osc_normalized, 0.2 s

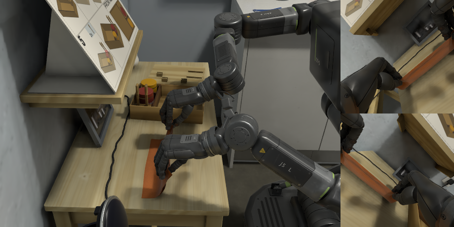R 577 153 77, 38 0 -92, 91 13 38, 0, tips 14 38 125, 23 48 125, 4 49 125, -13 47 122, -28 49 109. L 580 347 77, 39 -1 -92, -91 15 -39, 0, tips 14 -37 126, 21 -48 125, 3 -47 126, -12 -47 122, -27 -49 109. Base. Camera 542 985 641, 3 -85 -53, -100 -4 0

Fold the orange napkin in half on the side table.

[-0.166, -0.002, -0.152, 0.000, -0.075, 0.002, 1.00, 0.000, 0.000, 0.000, 0.000, 0.000, 0.000, 0.000, 0.000, 0.000, 0.000, 0.000, 0.000, 0.000, 0.000, 0.000, -0.165, 0.001, -0.148, 0.002, -0.078, 0.001, 1.00, 0.000, 0.000, 0.000, 0.000, 0.000, 0.000, 0.000, 0.000, 0.000, 0.000, 0.000, 0.000, 0.000, 0.000, 0.000, 0.000, 0.000, 0.000]
